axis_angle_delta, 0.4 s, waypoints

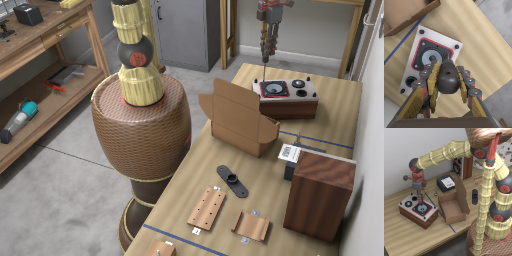R 424 314 272, 0 -1 -100, -74 68 0, 29. Base. Camera 692 -876 935, -35 66 -66, 91 41 -7

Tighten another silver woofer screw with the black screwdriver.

position: 0.0 0.1 0.3; rotation: -0.02 0.01 1.00 5.1; gripper: 2.1
base: 0.0 0.0 0.0
